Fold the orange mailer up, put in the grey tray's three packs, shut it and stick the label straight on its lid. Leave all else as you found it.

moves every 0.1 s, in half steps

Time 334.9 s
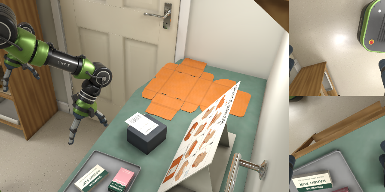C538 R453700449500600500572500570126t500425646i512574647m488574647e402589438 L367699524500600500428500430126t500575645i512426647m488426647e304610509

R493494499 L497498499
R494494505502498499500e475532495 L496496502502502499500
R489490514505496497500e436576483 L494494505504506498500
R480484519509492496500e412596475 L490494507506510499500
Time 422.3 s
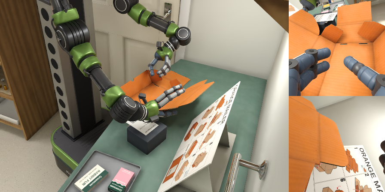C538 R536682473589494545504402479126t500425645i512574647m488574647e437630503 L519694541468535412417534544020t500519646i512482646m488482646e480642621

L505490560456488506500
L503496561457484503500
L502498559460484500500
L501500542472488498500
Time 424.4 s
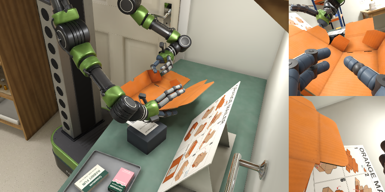C538 R536682473589494545505402479126t500425645i512574647m488574647e437629503 L524697549471505405412538529020t500519646i512482646m488482646e485642620

L518504482501504502500
L519504484
L521504483
L519506484
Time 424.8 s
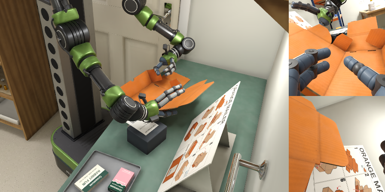C538 R536682473589494545504402479126t500425645i512574647m488574647e437630503 L527698546469505405412537530020t500519646i512482646m488482646e491641618

L519508484
L514514488
L511516490
L504514496
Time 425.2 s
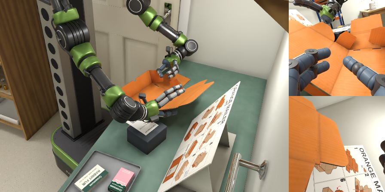C538 R536682473589494545504402479126t500425645i512574647m488574647e437629503 L530700543469506405412537531019t500518646i512482646m488482646e496640615

R496494504
R484480512499500503500 L494508501
R472466525
R462460537498502505500 Lt500502499
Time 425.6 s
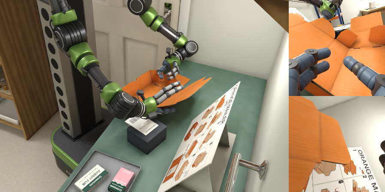C538 R533679475589496545506402479126t500425645i512574647m488574647e433632507 L530701543469506405412537531020t500519646i512482646m488482646e497640615

R459462547496502506500
R458470550495500509500
R459476552495500509500
R458480550497500508500
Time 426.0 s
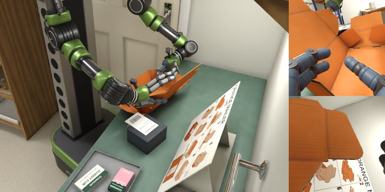C538 R526674483590502544511402482126t500425645i512574647m488574647e424638519 L530701543469506405412537531021t500520645i512482646m488482646e497640615

R456482551496500506500t500499500 Lt500499500
R453482550
R451482549 Lt500499500
R449484545 Lt500499501
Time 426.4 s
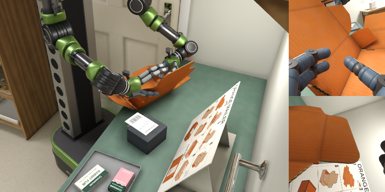C538 R518671492590505544514402484126t500424645i512574647m488574647e415641528 L530701543469506405412537530020t500519645i512482646m488482646e497640615

R450488543t500501501 Lt500500501
R463492529 L501502502502500508500
R481496516 L503504501506498517500
Rt500501500 L503506501508498525500
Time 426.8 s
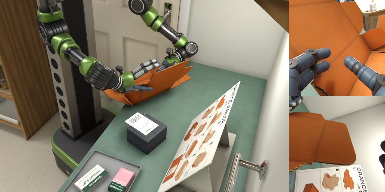C538 R512670496590505544514402484126t500425646i512574647m488574647e410642535 L530702543470505405410531531021t500519646i512482646m488482646e499640614

L504504498509498527500
L502506499509498527500
L503504501508498525500
L499502503506500517500
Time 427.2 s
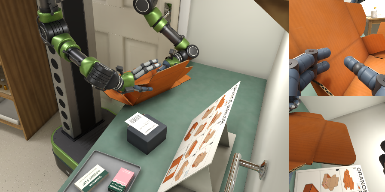C538 R513670496590505544514402483126t500425646i512574647m488574647e410642535 L531703543470505405406515531021t500519646i512482646m488482646e505638613

hold
hold
hold
hold
R498508492501508497500 L490484503499490494500t500504500i500496500m500496500
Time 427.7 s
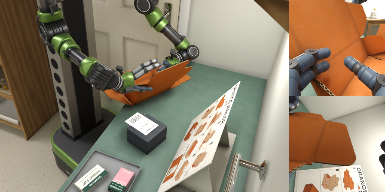C538 R512670496590505544513402483126t500425646i512574647m488574647e410642535 L531703543469506405406513531021t500519646i512482646m488482646e506638612

R497518486502518495500 L482468504500482487500
R496526479503524492500 L470460511506484481500t500503500
R495526480503526492500 L462462514513494478500
R496528479503526492500 L460472518521502474500
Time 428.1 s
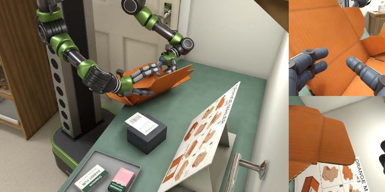C538 R513673493594501535509402481126t500425646i512574647m488574647e408642537 L528699544477510403405520524028t500523646i512479646m488478646e488642619

R500528478503524492500 L460480518526508471500
R501520484502518495500 L460486518530510470500
L458486519531512469500
L457488521531512469500
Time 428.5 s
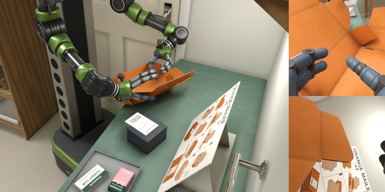C538 R513677489597497523502402479126t500425646i512574647m488574647e407642539 L520696547476533409412532534028t500523646i512478646m488478646e474642624

L456488524532514471500
L457490526532514471500
L460490527532512471500
L461492528531512469500
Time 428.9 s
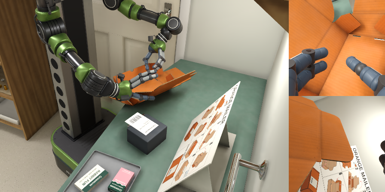C538 R513677489597497522502402479126t500425646i512574647m488574647e406642539 L513694552477554419421539548028t500523646i512478646m488478646e465640629

L463492529533512468500
L464494531533512468500
L465496533533512468500
L466500535531512469500
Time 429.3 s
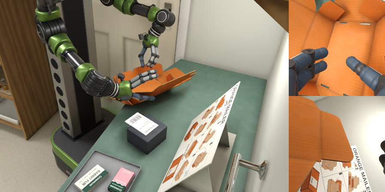C538 R513677489597497522502402479126t500425646i512574647m488574647e406642539 L507694557484573434433542562028t500523646i512478646m488478646e460638637

L469504537532512471500
L470514548526510476500
L471526559521506483500
L476538572513504489500
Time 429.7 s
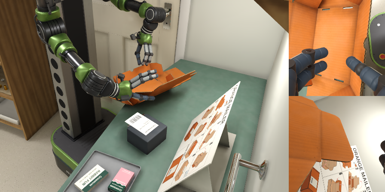C538 R513677489597497522502402479126t500425646i512574647m488574647e406642539 L502696564492584447443540572028t500523646i512478646m488478646e458636646

L479544575
L486534558
hold
hold
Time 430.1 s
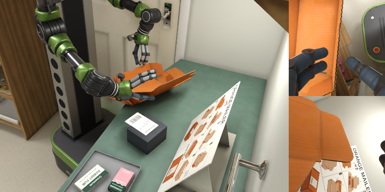C538 R513677490597497522502402479126t500425646i512574647m488574647e406642539 L499702575494586450445539574028t500523646i512478646m488478646e451633649

hold
hold
hold
L499510494
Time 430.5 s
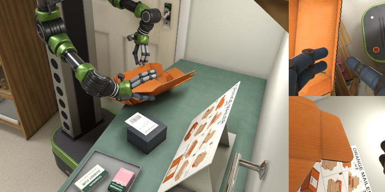C538 R513677489597497522502402479126t500425646i512574647m488574647e406642539 L499703575494587450445539574028t500523646i512478646m488478646e451633649

L501520488
L501528484
L503528483
L502528481
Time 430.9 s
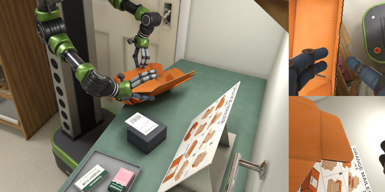C538 R513677489597497522502402479126t500425646i512574647m488574647e406642539 L500707573494587450445539574028t500523646i512478646m488478646e454634649

L503526483
L501520488
hold
hold
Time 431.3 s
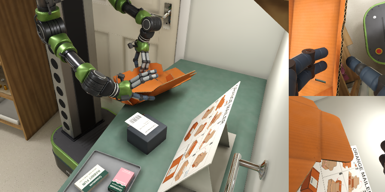C538 R513677489597497522502402479126t500425646i512574647m488574647e406642539 L500710570494587450445539574028t500523646i512478646m488478646e456635647

hold
Lt500495500i500504500m500503500
Lm500504500
Lt500494500i500504500
Lt500494500i500505500m500504500
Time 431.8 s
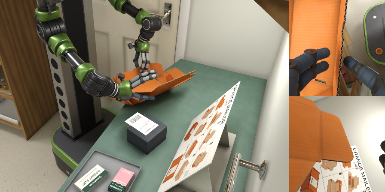C538 R513677489597497522502402479126t500425646i512574647m488574647e406642539 L500710570494587450445539574020t500518646i512482646m488481646e457635647

Lt500494500m500504500
Lt500494499i500504500m500504500
Lt500494500i500505500m500504500
Lt500495500m500504500
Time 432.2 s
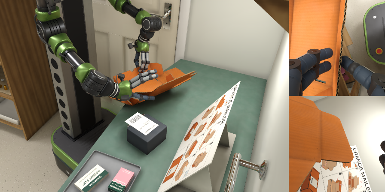C538 R513677489597497522502402479126t500425646i512574647m488574647e406642539 L500710570494587450445539574009t500512645i512486646m488485646e457635647

Lt500501500i500505500m500504500
Lt500502500i500505500m500504500
Li500505500m500504500
Li500505500m500504500
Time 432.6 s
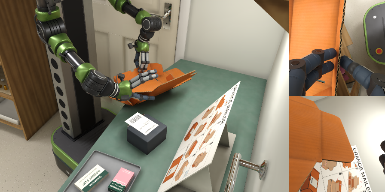C538 R513677489597497522502402479126t500425646i512574647m488574647e406642539 L500710570494587450445539574004t500512646i512492647m488490646e456635647

Li500504500m500504500
Lm500504500
Lt500499500i500501500m500502501
Lt500492497i500505498m500504498
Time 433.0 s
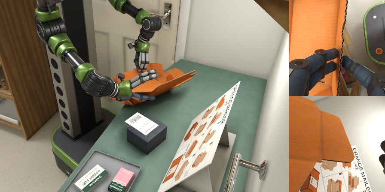C538 R513677489597497522502402479126t500425646i512574647m488574647e406642539 L500710570494587450445539574002t500513646i512494647m488493646e457635647

Lt500485493i500510495m500508495
Lt500481490i500514493m500513493
Li500514493
Li500514493
hold
R498500501
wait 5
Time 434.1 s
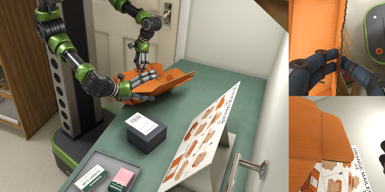C538 R513677489597497522502402479126t500425646i512574647m488574647e406642539 L500710570494587450445539574000t500509644i512495646m488494646e456635647

R505498497500498500500 L497498495500498500500
R513498491500496500500 L498498487500496500500
R522498482500492500500 L499500480500492500500
R528500480500490500500 L498500474500490500500
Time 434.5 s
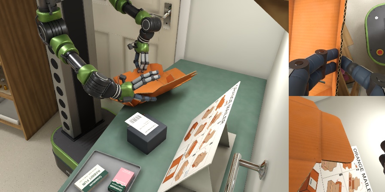C538 R515677487597497525502402479126t500425646i512574647m488574647e409642536 L500710568496587450443539572000t500509644i512495646m488494645e458636647

R532500475500488500500 L499500471500488500500
R535500476500488500500 L498500470500488500500
R536498473500486500500 L499500467500488500500
R537498475500486500500 L498498465498486501500
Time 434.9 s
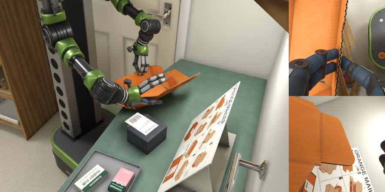C538 R521678483595497533504402479126t500425646i512574647m488574647e416641528 L500710562500587450437539568000t500509644i512495646m488494646e461637647

R537498475500486500500 L498498465497486499500
R535498476500488500500 L497498468500486500500
R534498479500488500500 L497498468500488500500
R530498480500488500500 L498498470500488500500
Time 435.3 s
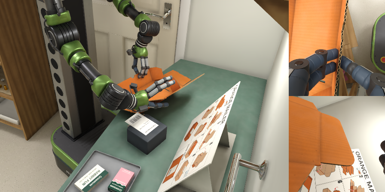C538 R528678479592496540505402479126t500425646i512574647m488574647e424638518 L500710556504586450432539562000t500509644i512495646m488494646e465638645

R528498484498490501500 L498500474500490500500
R522498487498492501500 L498500479500492500500
R513498491
Lt500484493i500515493
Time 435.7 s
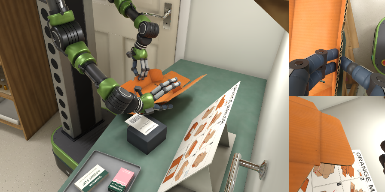C538 R532678477590496544506402480126t500425646i512574647m488574647e429635512 L500710553506587450430539559000t500509644i512495646m488494646e467638644

L500498500
hold
hold
R497500499 Lt500488494i500511494m500510495
R495500498500502500500 Lt500496498i500504498m500503498
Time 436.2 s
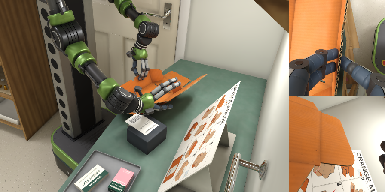C538 R532678477590497544506402480126t500425646i512574647m488574647e430635511 L500710553506587450429539559000t500509645i512495646m488494646e467638644

R493500495502504499500 Lt500501500i500499500m500499500
R493502495 Lt500502500i500498500m500498500
R493502495501504497500 L498496505498502501500t500503500i500497500m500497500
R494502496 L499490507496502504500t500504500i500496500m500496500
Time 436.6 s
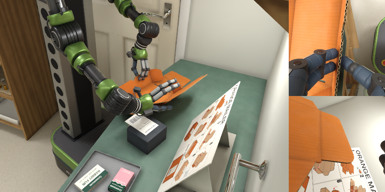C538 R531678475591496542505402479126t500425646i512574647m488574647e429635511 L500710553506586450430539559003t500512645i512493646m488492646e467638644

L500480513493506508500t500509500i500489500m500491500
L500470518489508510500t500506500
L500466522487512513500
L502464521485512514500m500496501
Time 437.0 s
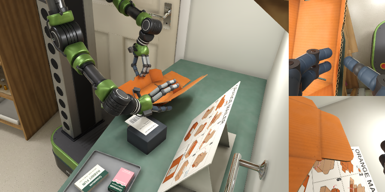C538 R530678475591495542505402479126t500425646i512574647m488574647e429635511 L500706555499584445430539560018t500519645i512484646m488484646e463638644

L508468516481510516500
R498498501 L515470508475508517500
L526474498470504520500
L531476491466502521500
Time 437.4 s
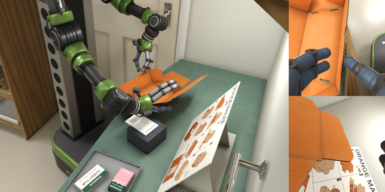C538 R530678475591495542505402479126t500425646i512574647m488574647e429635511 L502700557487574434429540558020t500519645i512482646m488482647e459638640

L537476488463502525500
L539478488461502524500
L541478489460500522500
L542478490461498520500
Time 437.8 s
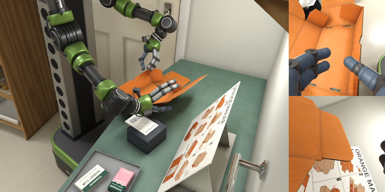C538 R530678475591495542505402479126t500425646i512574647m488574647e429635511 L508697554478558421425541551020t500519645i512482646m488482647e462640632

L543478492461496515500
L546480493460494513500
L545488496461492512500
L542498499461492512500
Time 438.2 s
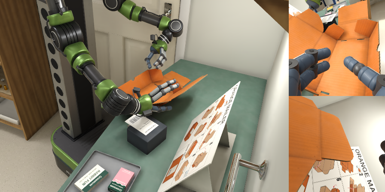C538 R530678475591495542505402479126t500425646i512574647m488574647e429635511 L516693552476535409419545539020t500519645i512482646m488482647e467641626

L536510505462494514500
L528518506464494513500
L517516507476496510500
hold
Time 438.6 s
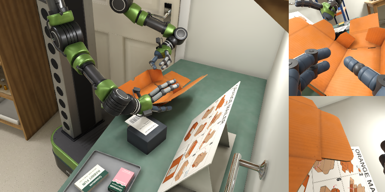C538 R530678475591495542505402479126t500425646i512574647m488574647e429635512 L522694553478510403414545524020t500519645i512482646m488482647e475642623

hold
L498500501
hold
hold
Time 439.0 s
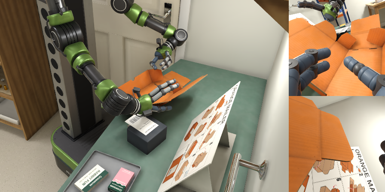C538 R530678475591495542505402479126t500425646i512574647m488574647e429635512 L523694553478508403414545523020t500519645i512482646m488482647e476642622

L502508499499502503500
L505518497499506503500
L509524496500508504500
L511522495500508504500
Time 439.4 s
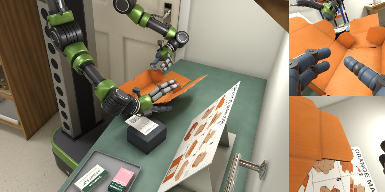C538 R530678475591495542505402479126t500425646i512574647m488574647e429635512 L523696553476508403414544525020t500519645i512482646m488482647e480642621

L513516491500506504500
L513510487500506504500
L514506484500506504500
L515506481498506505500t500500501
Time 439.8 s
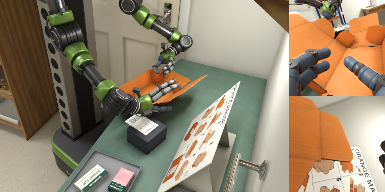C538 R530678475591495542505402479126t500425646i512574647m488574647e429635512 L526699550471507404413541529020t500519645i512482646m488482647e487642619

L514508479498506505500
L516508479498508505500
L514508479500506504500
L513510480
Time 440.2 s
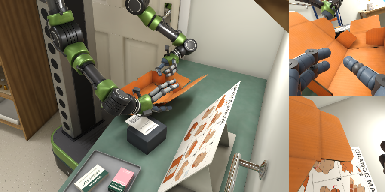C538 R530678475591495542505402479126t500425646i512574647m488574647e429635511 L529700547467505406413538532019t500518646i512482646m488482647e496640616

L511514486500502500500t500501500
L508518489
hold
L501514497t500502500
